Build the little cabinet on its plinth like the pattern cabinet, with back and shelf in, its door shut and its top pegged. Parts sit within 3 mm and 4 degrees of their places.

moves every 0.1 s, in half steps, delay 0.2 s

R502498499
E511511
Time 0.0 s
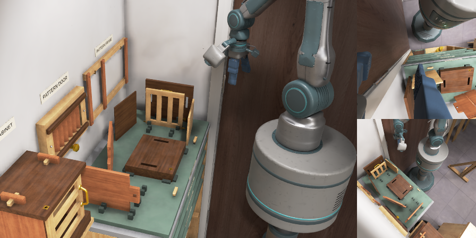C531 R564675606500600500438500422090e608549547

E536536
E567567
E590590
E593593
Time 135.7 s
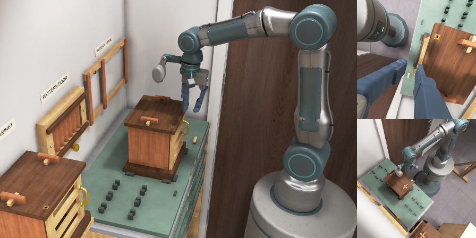C531 R520679557498600500404499528024e598585510

R555536586
R549544585501502497500
R538554582
R527566578
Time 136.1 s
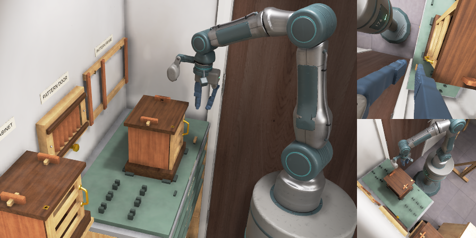C531 R532687575499600501405499530024e598585515

R509578567501496497500
R493588557499494498500
R481594546500494500500
R478596538502494499500
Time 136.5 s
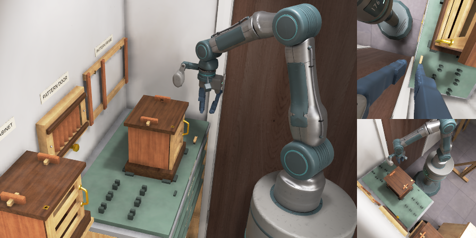C531 R536702591500600500404500529024e591589526

R479594529502494499500
R483590521502496501500
R489572513
R497550503
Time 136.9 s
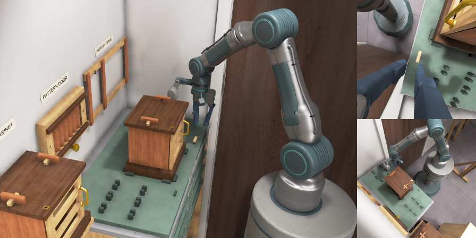C531 R532722599501600499403501525024e580596540

R500524498
hold
R500498498
hold
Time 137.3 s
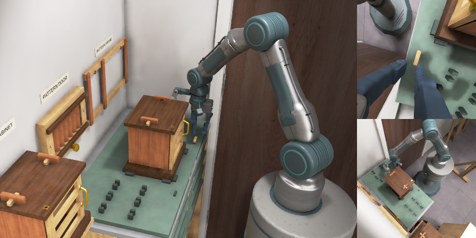C531 R531731600500600500403500525024e575601546

hold
hold
R500496498
R499496496
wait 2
R500498498
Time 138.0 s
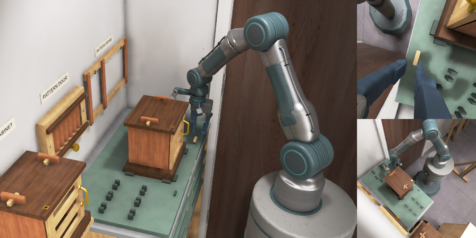C531 R531731600500600500403500525024e575601546

hold
R500508500
R500522502
R500532502500498500500
R500534500
R501524498
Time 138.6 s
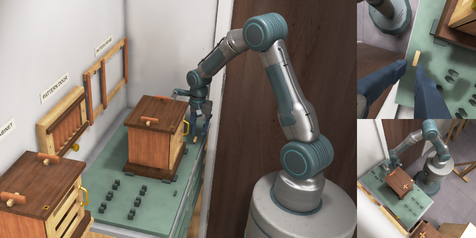C531 R530734600500600500403500525024e574602547

R503514497
hold
hold
R503500497
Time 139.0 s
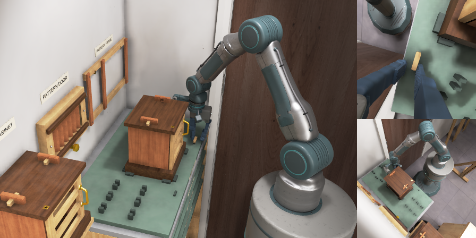C531 R530739600500600500403500524024e572605550

R503500497500500500476
hold
hold
hold
hold
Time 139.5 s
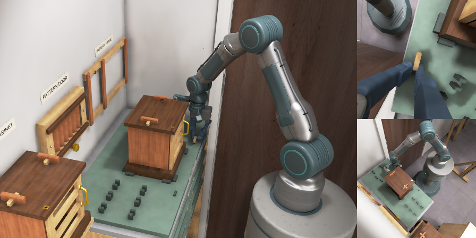C531 R530739600499600500403499524009e572605550

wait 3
R504482499
R504460499
R503440497
R505428495
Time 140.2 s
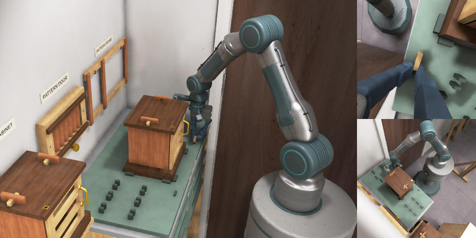C531 R531737600500600500403500524009e573604549

R511410493
R512396491
R487398491
R455408492
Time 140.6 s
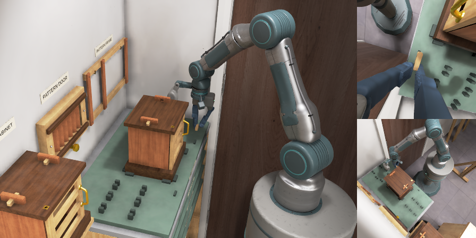C531 R532721599499600500403499524009e579598542

R426420500500502498500
R412428503
R411428506
R413426508
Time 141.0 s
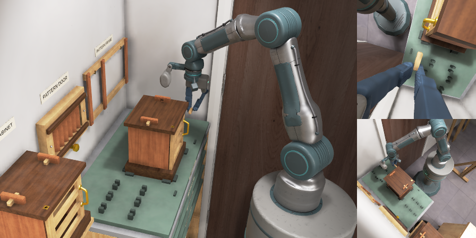C531 R522702599500600500403500525009e581595536

R416428503
R424440493
R447468476
R471494466
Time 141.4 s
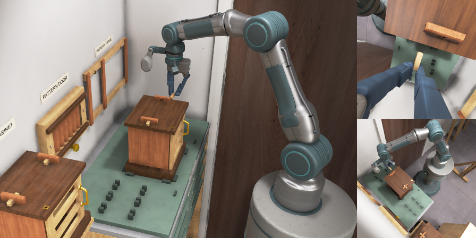C531 R503687600500600500403500525009e573598538

R491504473
hold
hold
hold
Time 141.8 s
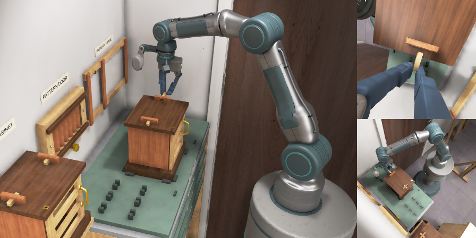C531 R498686595500600500403500525009e570599536

hold
R501498498
hold
R501498496500500502500
R501498496501500504500
R501498496501500506500
